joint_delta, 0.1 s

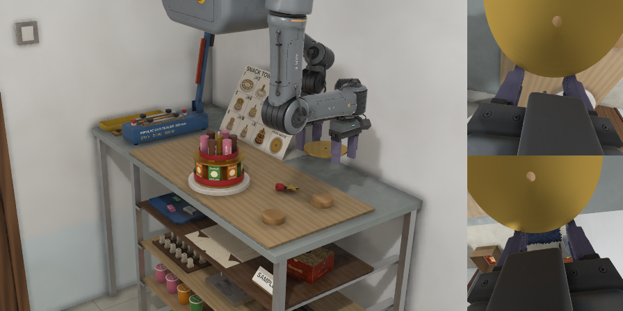R joints -5 0 -9 97 -48 -92 -39, 363 -135 198, 0 -1 -100, 100 8 0, 60. L joints 61 9 -107 84 -65 -27 79, 348 11 196, 1 1 -100, -100 -9 -1, 61. Torso joints 787. Base. Camera -929 -1413 935, 53 76 -38, 82 -57 1

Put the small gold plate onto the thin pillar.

R497492505505495497494499 L502501505504501502503499 B500500500
